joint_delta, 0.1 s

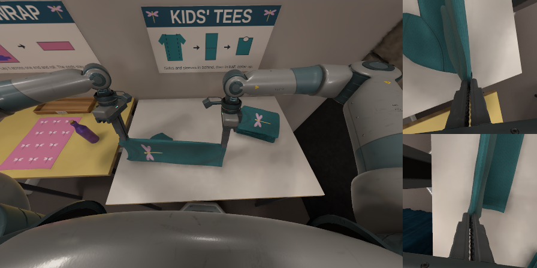R joints 86 29 -95 119 -79 85 0, 417 -78 164, -30 0 -95, 95 -1 -30, 3. L joints 82 65 -89 119 97 -96 -37, 429 365 164, -30 0 -95, -95 1 30, 4. Torso joints 758. Base. Head 3 56. Camera 126 5 670, 56 3 -83, 5 -100 0

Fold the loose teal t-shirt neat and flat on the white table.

R484494495446501503450497 L496471482443499507470502 T498 B500500500
